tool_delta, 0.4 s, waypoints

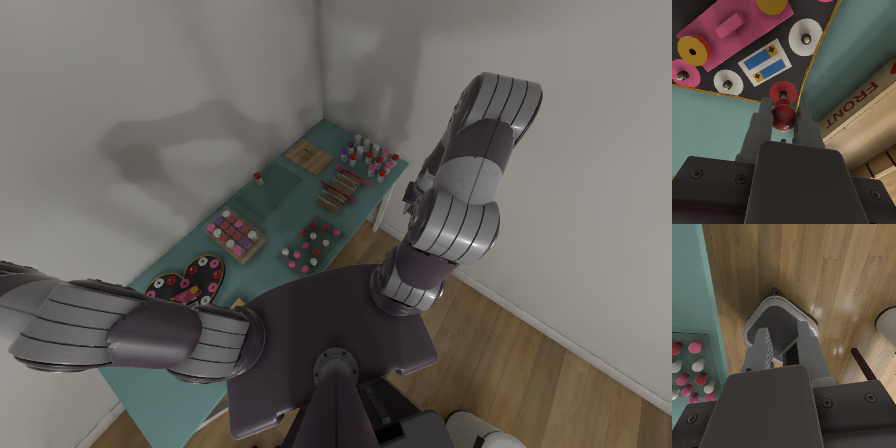R 263 676 391, 0 100 0, 92 0 -39, 28. L -501 812 56, 1 100 0, 99 -1 -16, 25. Base. Head -17 63. Camera 880, 0 89 45, 100 0 0

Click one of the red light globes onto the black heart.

R500499500500500500500 L501500524500500500475 B500500500
